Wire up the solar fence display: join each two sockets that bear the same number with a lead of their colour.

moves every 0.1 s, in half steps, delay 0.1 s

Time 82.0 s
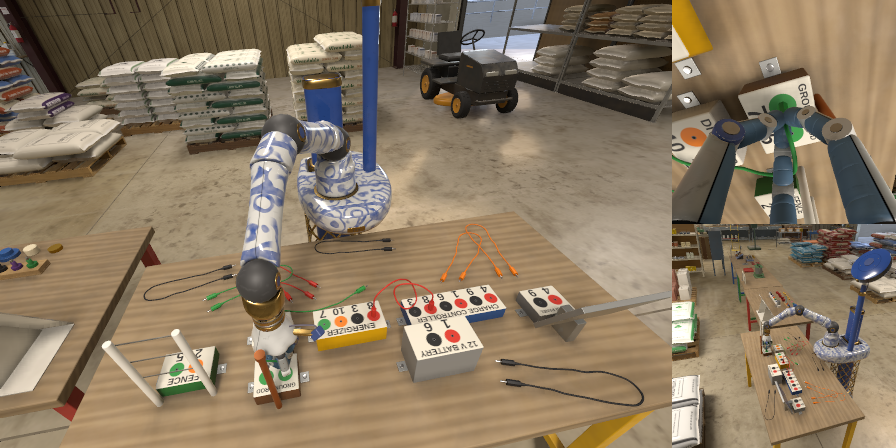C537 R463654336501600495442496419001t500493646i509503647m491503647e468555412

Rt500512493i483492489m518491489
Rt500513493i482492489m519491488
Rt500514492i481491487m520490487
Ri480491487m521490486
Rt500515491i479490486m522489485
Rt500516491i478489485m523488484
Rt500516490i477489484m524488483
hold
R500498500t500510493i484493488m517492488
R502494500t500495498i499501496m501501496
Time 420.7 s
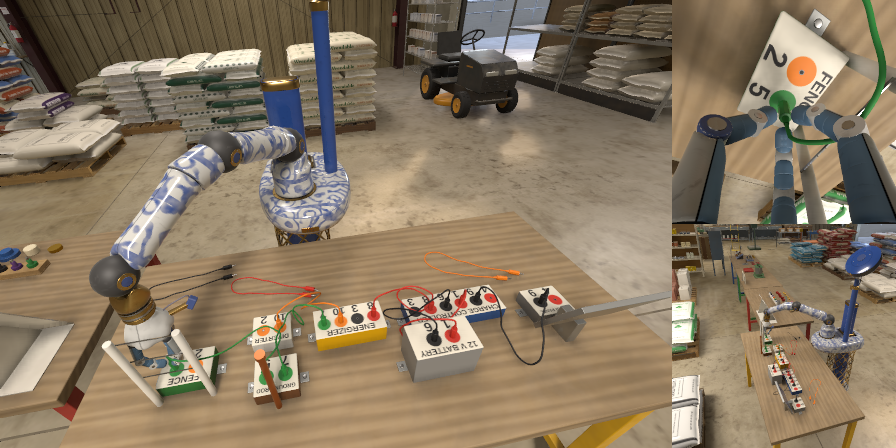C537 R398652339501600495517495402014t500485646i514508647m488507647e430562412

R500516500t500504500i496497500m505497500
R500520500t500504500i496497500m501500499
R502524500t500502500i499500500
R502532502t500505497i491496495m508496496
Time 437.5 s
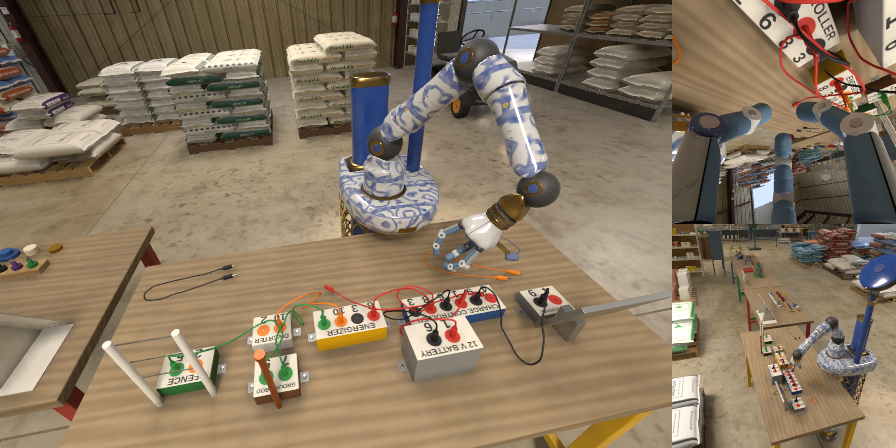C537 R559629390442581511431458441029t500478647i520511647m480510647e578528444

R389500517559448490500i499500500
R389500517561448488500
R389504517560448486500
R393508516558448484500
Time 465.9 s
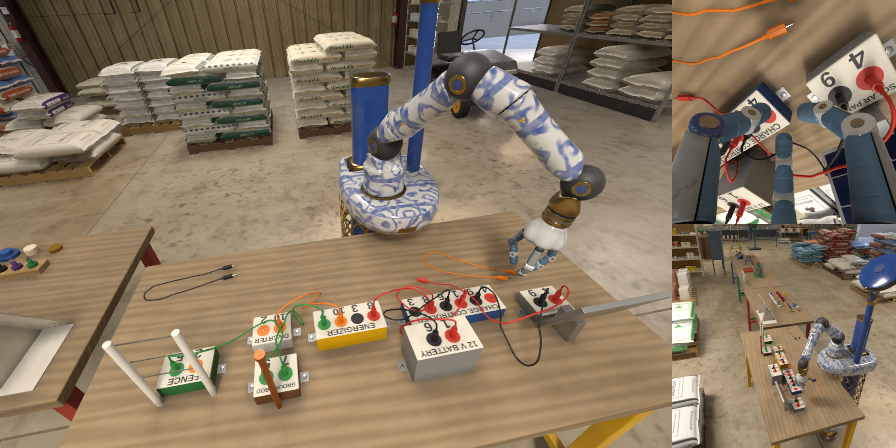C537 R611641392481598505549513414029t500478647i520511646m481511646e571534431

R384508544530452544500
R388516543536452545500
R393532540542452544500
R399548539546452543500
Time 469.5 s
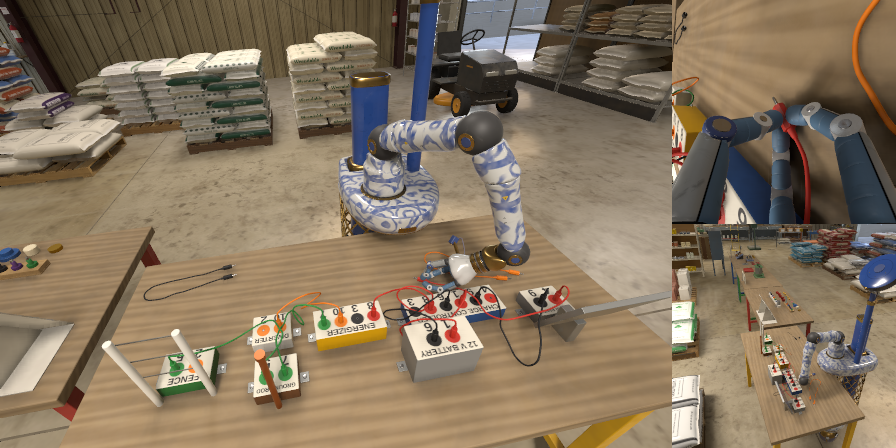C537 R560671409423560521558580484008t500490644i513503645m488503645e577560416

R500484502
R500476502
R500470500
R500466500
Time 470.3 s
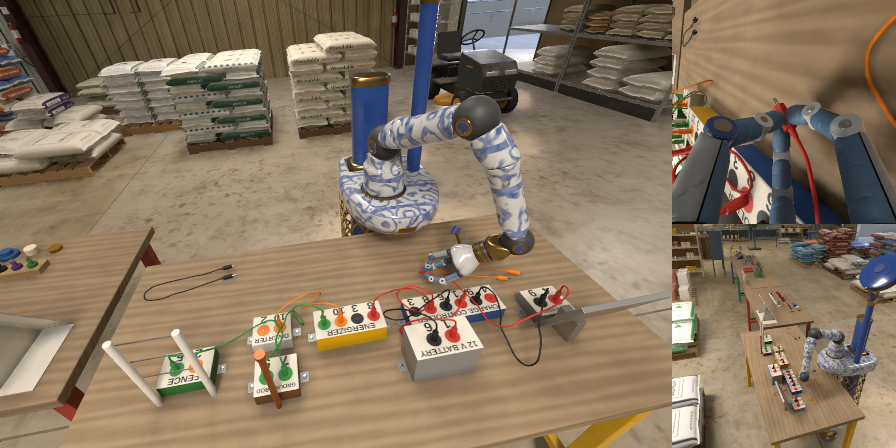C537 R560662409423560521558580484007t500491644i513504645m488504645e575553418

hold
R500490500500500498500
R502476498497500494500
R511454492489500484500
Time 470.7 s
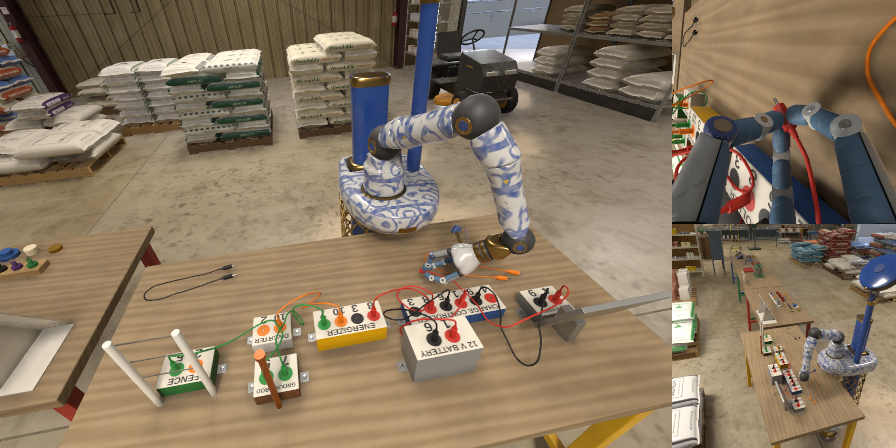C537 R560661409424561520559579484007t500491644i513504645m488504645e575552418

R520436486481502473500
R533426478470504456500
R542428471462504444500
R547444468461506436500
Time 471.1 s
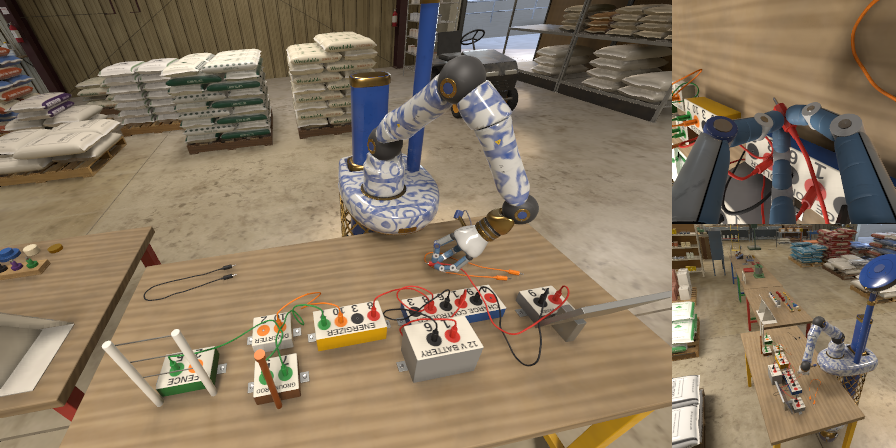C537 R566648405442581509576558471007t500491644i513504645m488504645e566534427

R549464467460508432500
R551482465462508429500
R554494462461508427500m510497495
R558496460463508427500
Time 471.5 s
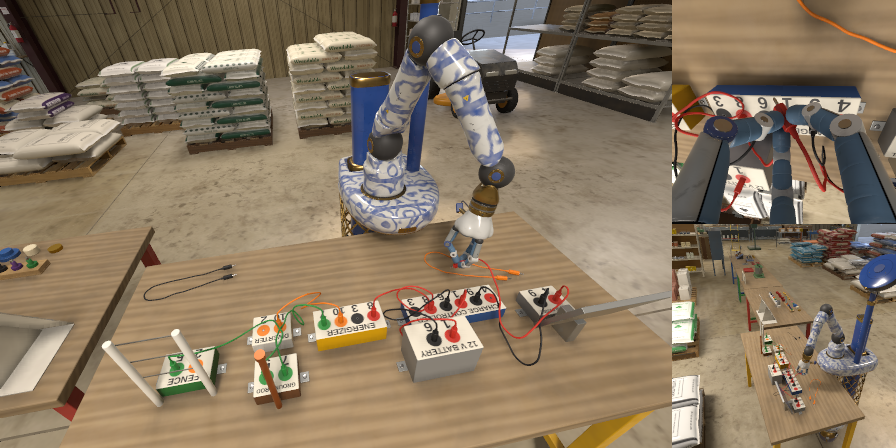C537 R578641397489598484590503457007t500491644i513504645m488504645e551517443

R560494459468506430500
R558496462474506440500
R551504467479504451500
R536520476488502467500
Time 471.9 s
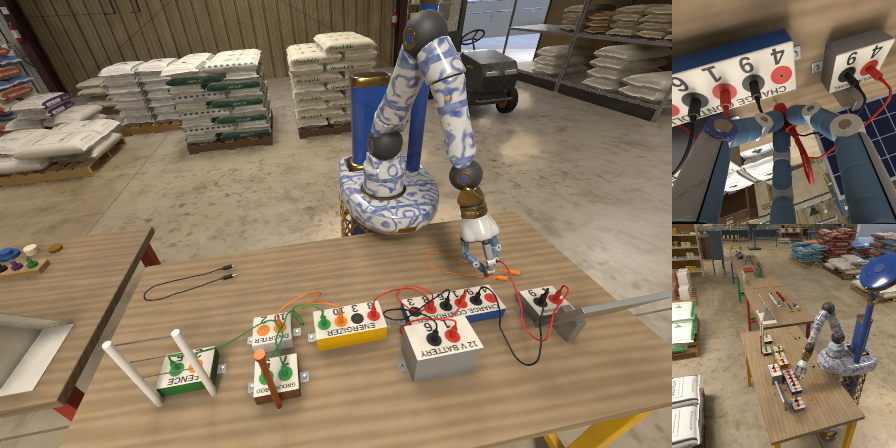C537 R592640388532587463578454457007t500491644i513504645m488504645e549514447

R518536485493500483500
R507544493497500492500
R502544500
R498534500
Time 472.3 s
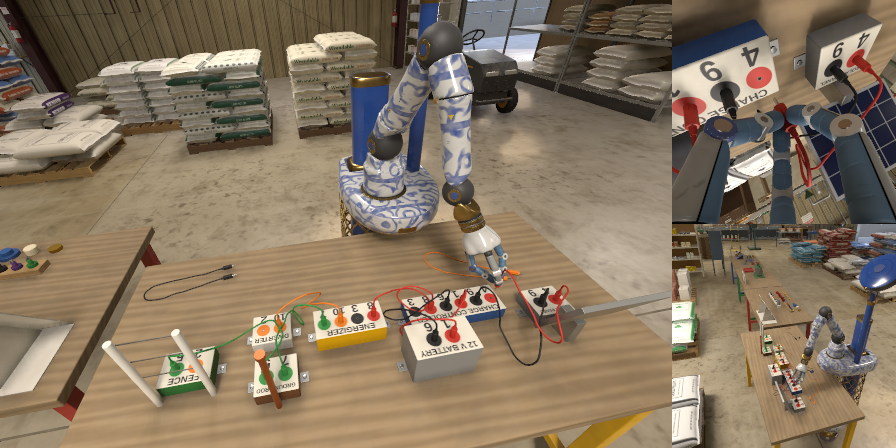C537 R596647385541581459571443459007t500491644i513504645m488504645e556520440

R498522500
R500510500
R500504502
hold
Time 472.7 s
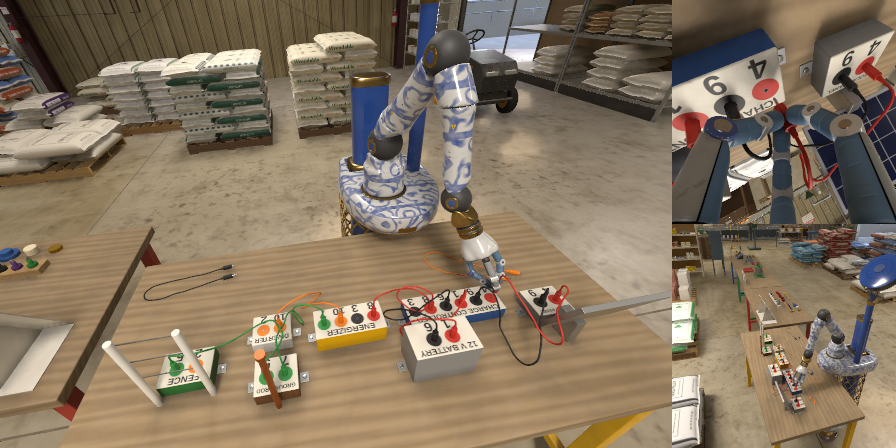C537 R596651385541581458571443460007t500491644i513504645m488504645e559523436

hold
R496508499
R492518499i489498495
R494516499
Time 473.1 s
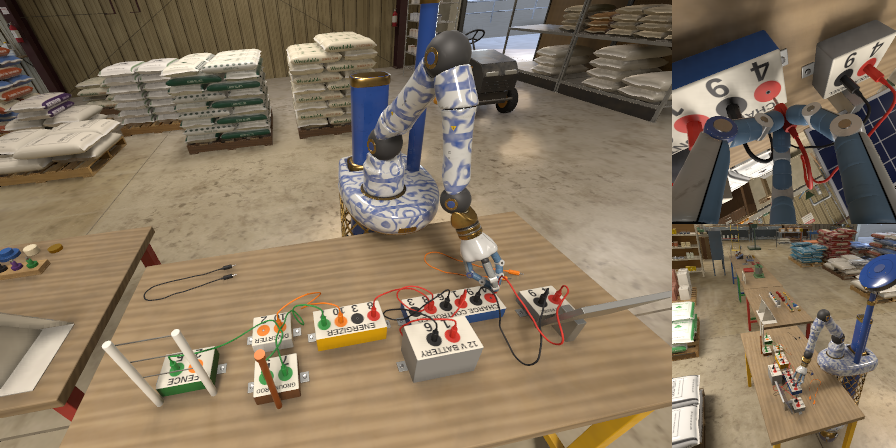C537 R596652385541581458571443460007t500491644i513504645m488504645e559524436

R498512500
R500510500
R500510500
R500506500
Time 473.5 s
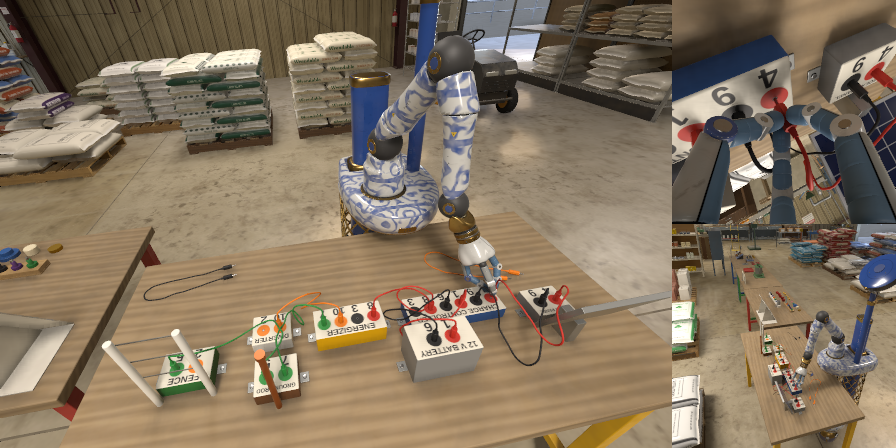C537 R595655385541581458571443460007t500491644i513504645m488504645e561526434

hold
hold
R500506500
R500508500
hold
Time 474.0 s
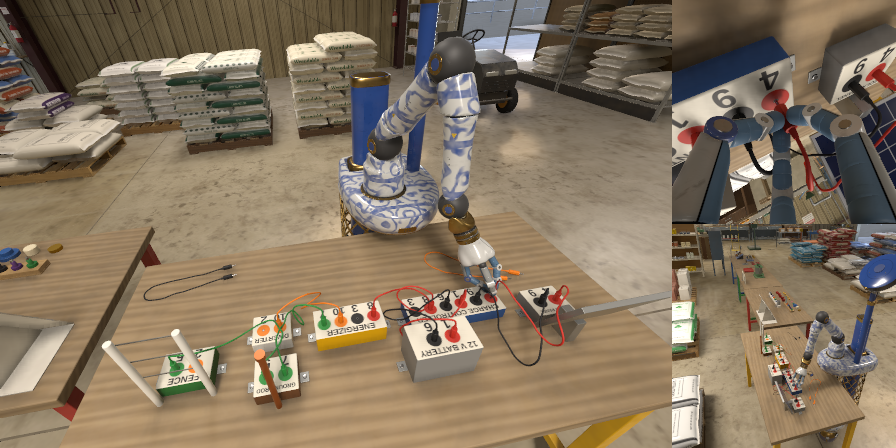C537 R595656385541581458571443460007t500492643i513504645m488504645e561527433

hold
R500502500
hold
Ri490497496
Rt500498500i494499497m506499497
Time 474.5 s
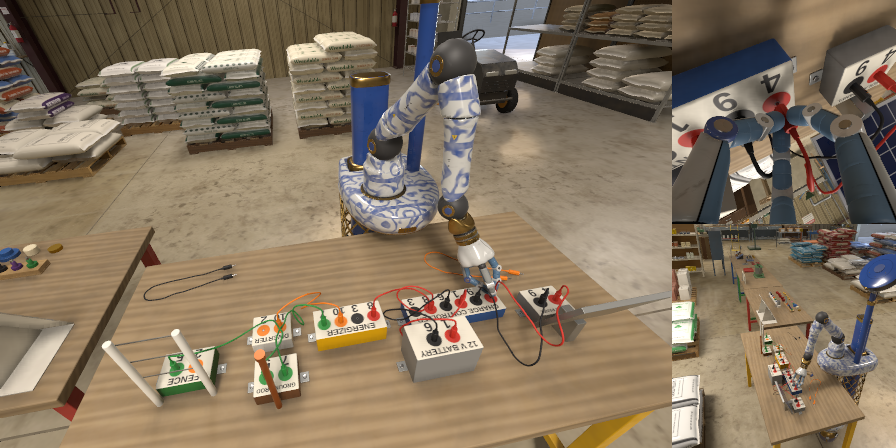C537 R595656385541581458571443460007t500492643i513504645m488504645e562527433

R500500500t500492502i500503500m499503500
Rt500488503i505506501m495506501
Rt500490503i505506501m494506501
R500498498500500498500i505505501m495506501
Ri502502501m497502501
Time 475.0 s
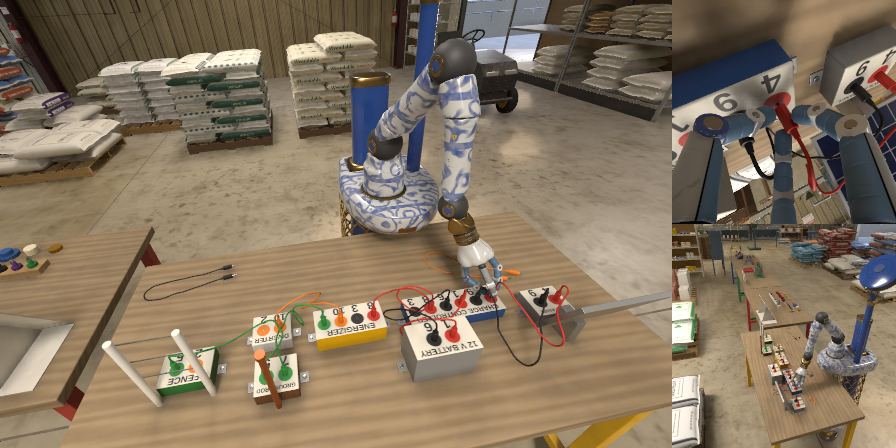C537 R595656385541581458571443460021t500481646i516509646m484509646e562527433

Rm499500500
R500500500502500502500i500499500
R502496500512500510500m501500500
R504490497522502521500
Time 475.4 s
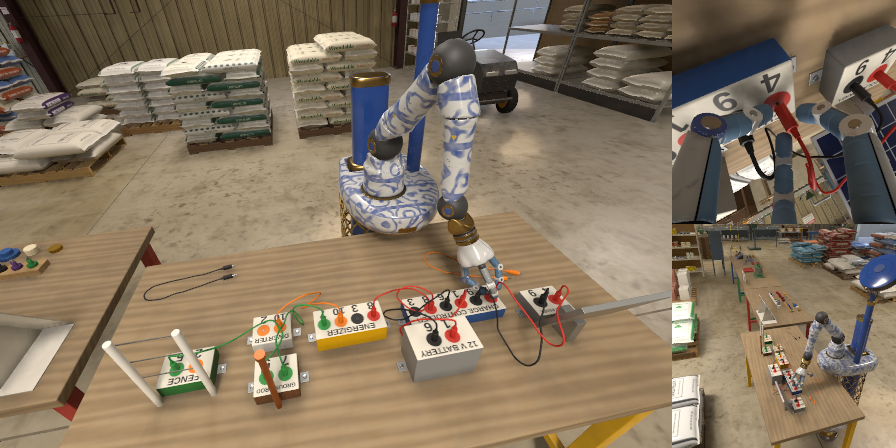C537 R595656385542581459571443459026t500479647i518511647m481510646e561527432

R506486497529502529500
R505484493532502533500
R504482489532504533500
R505482491534504533500
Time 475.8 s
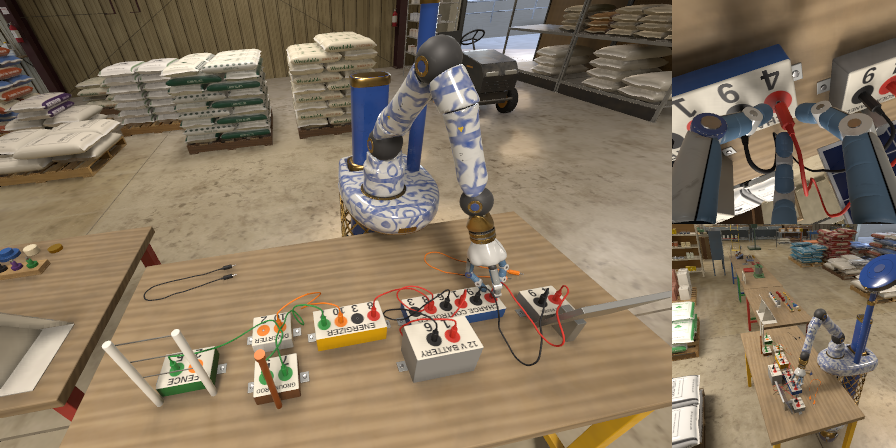C537 R596655385524594476579466449026t500479647i518510647m482511647e551525430

R506486497533502529500
R506490499529502526500
R502494500517500515500
R500498502505500505500
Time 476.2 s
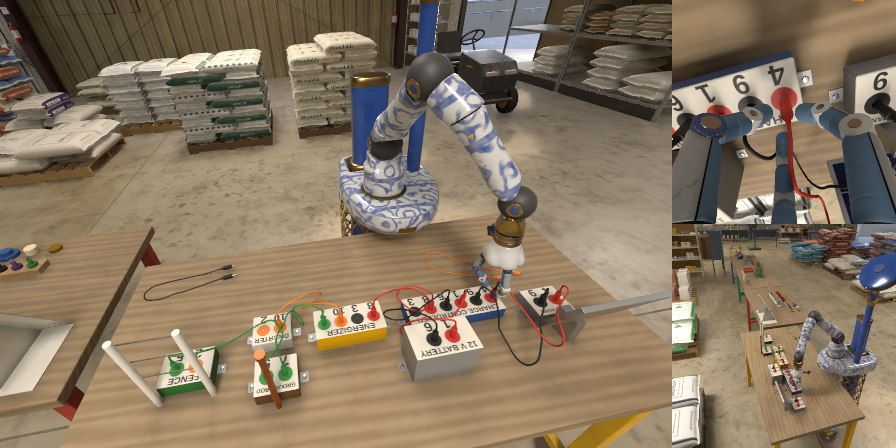C537 R596652384502600498582497443026t500479647i518510647m482511647e548532422

hold
hold
R502502500t500502500i499500500m501499500
R504502499t500505500i496498500m504497500
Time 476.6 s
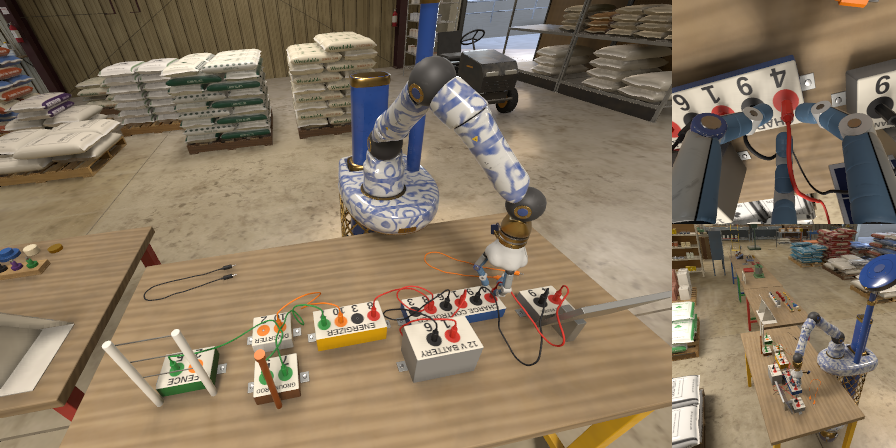C537 R596651385500600500582500443026t500479647i518510647m482511647e549533421

Rt500505500m504497500
Rt500505500i496498500m504497500
R500502500t500505500i496498500m505497500
R500504500t500505500i496498500m505497500
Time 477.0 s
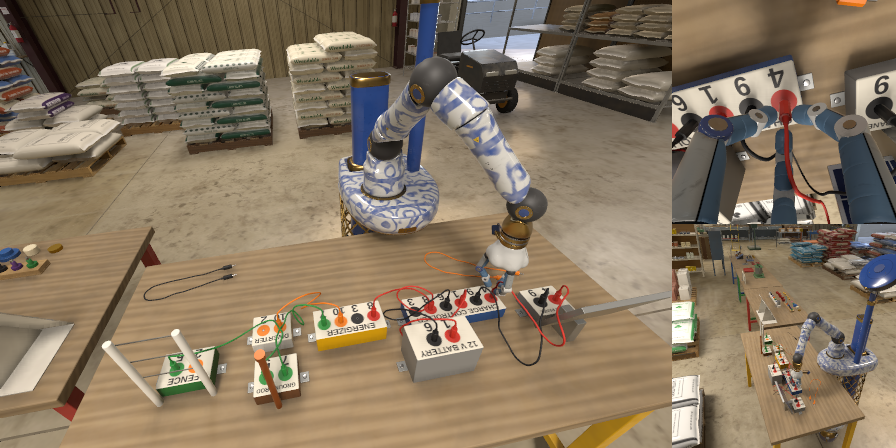C537 R597652385500600500582500443017t500485647i515508647m486508647e549533421

R500508500t500505500i496497500m505497500
R500512500t500505500i495497500m505497500
R500516502t500505500i495497500m505497500
R500520502t500504499i495498498m505497498
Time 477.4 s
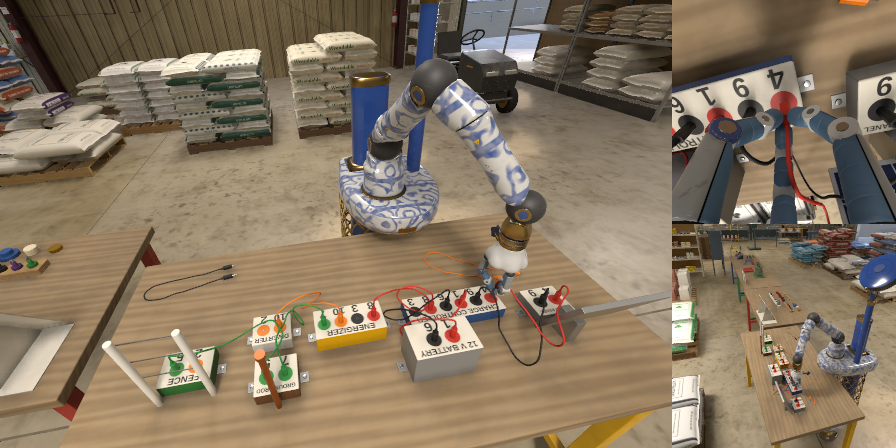C537 R597653384500600500582500443005t500491647i511506647m491505647e550534420

R500524502t500507496i491495495m510495495
R500526500t500508496i491495495
R500522502
R500518502
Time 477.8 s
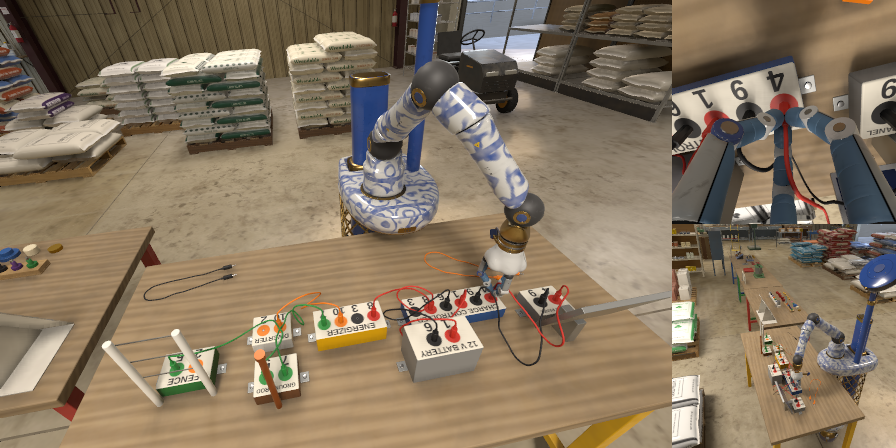C537 R597655384500600499582499443003t500491647i510504647m492504647e550535420

R500506502
R500494502
R502492502
hold
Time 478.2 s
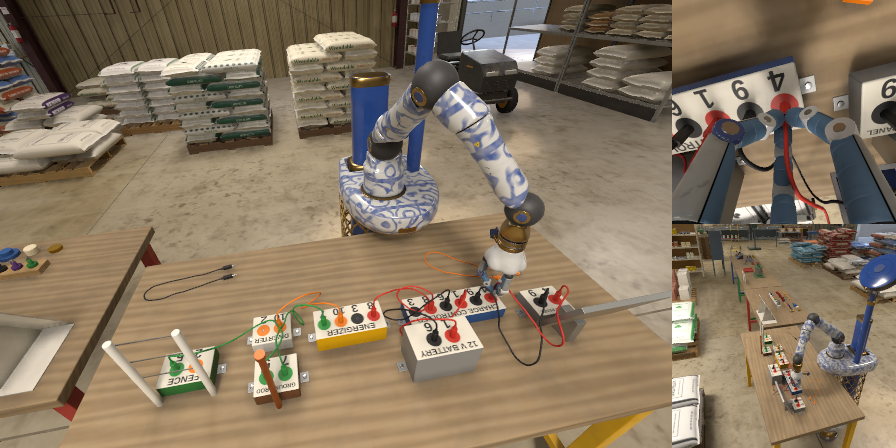C537 R597655385500600500582500443002t500492647i509505647m492504647e550535420

Rt500508496i490495495m511495494
Rt500509495i489494494m512494493
R500500500t500510495i488494493m513494492
Ri487493493m514493492
Rt500511494i486493492m515493491
Rt500512494i485492491
Rt500512493i484492490m516492490
R500498500t500508495i489494492m512494492
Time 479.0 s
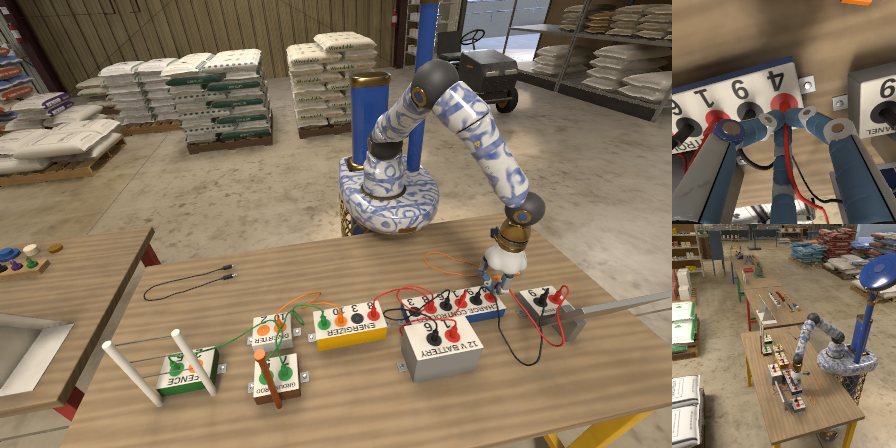C537 R597654385500600500582500443001t500493647i509504647m492503647e550535420

R500496500t500496498i499500497m500501497
Rt500487499i508506499m491507499
Rt500486500i510507500m489508500
Rt500489501i510507501m489507501
Rt500496501i505503501m494503501
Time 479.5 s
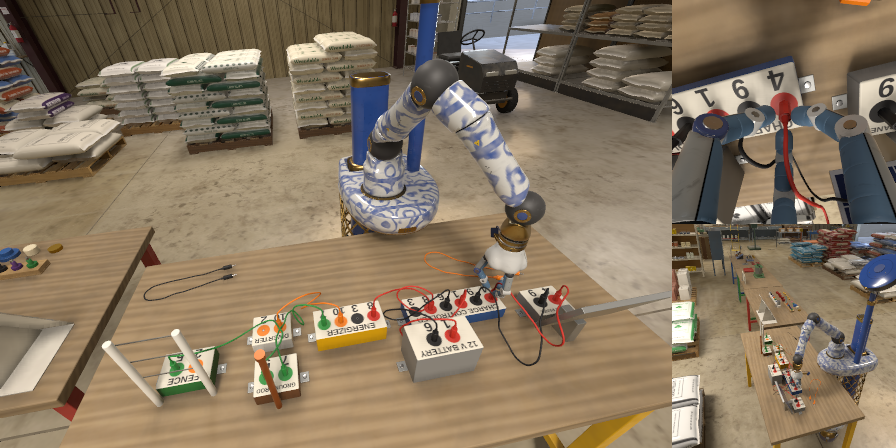C537 R597654385500600500582500443022t500480646i516509646m484509646e550534420

Rm498501501
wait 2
R500498500
R500492500
R500482500
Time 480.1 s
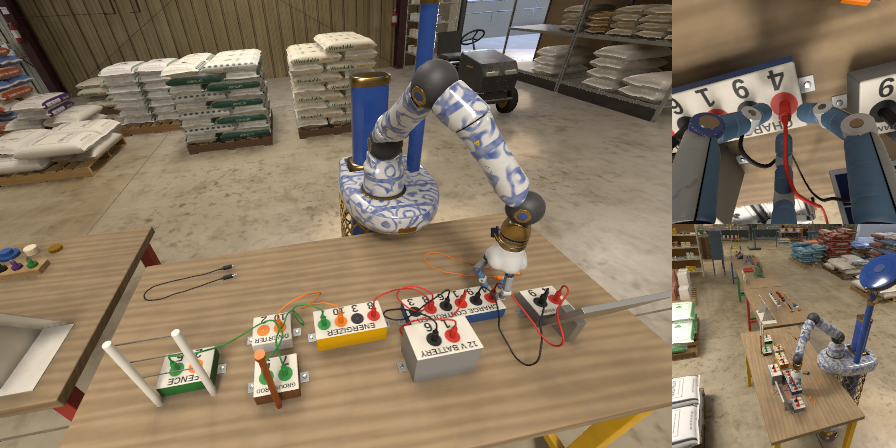C537 R597654385500600500582500443029t500478647i519511646m480511647e550534420

R500466502
R502450502500502500500
R511448502500510498500
R521454503499522494500
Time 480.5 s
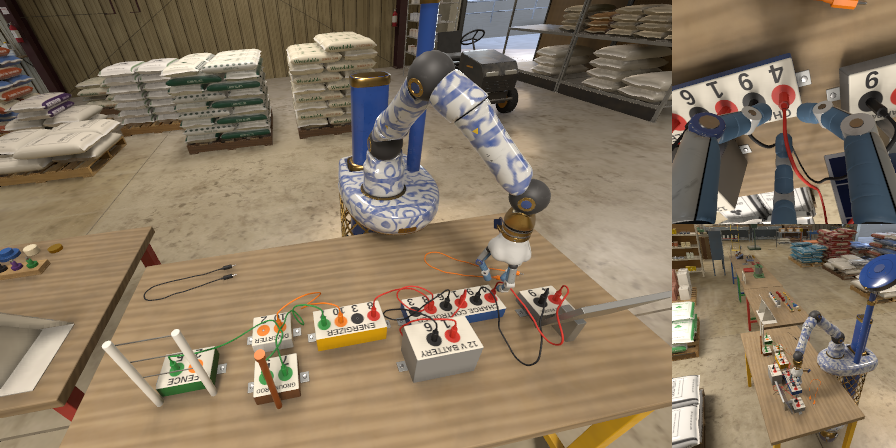C537 R597645385500600500581499442029t500478647i519511646m480511647e548531423

R539468505498540488500
R557486511497556482500m501500499
R571500512498568476500
R577506511502576473500
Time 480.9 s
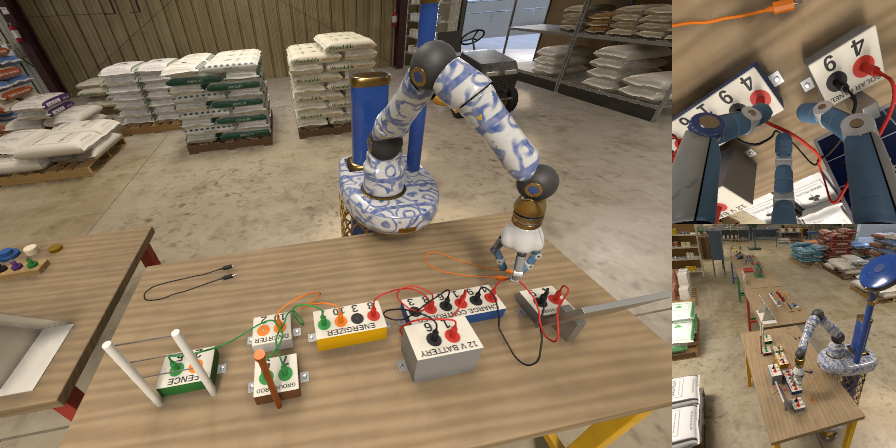C537 R607640386510599496557491418029t500478647i519511646m481511647e550527428

R579506513505578471500
R582506515507576470500
R582504515511574468500
R586504514515574467500
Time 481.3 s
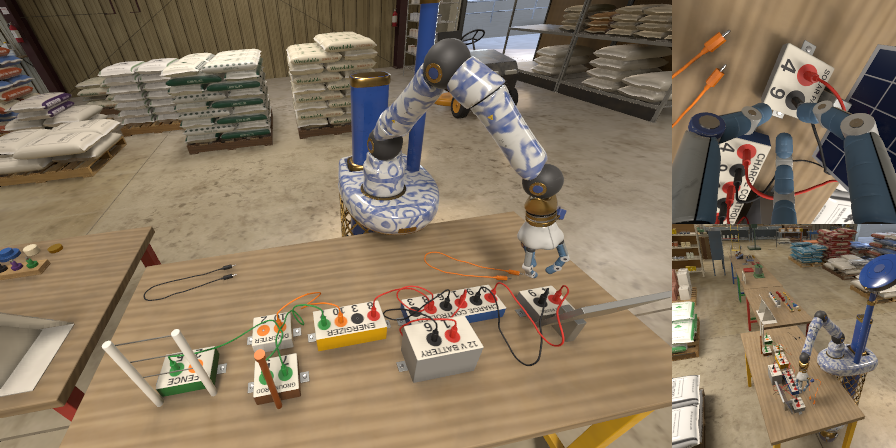C537 R625641389527596490501489401028t500478647i519511646m481511646e558527431

R586502514518574464500
R586502514520572464500
R586502514524570463500
R588502516528568463500
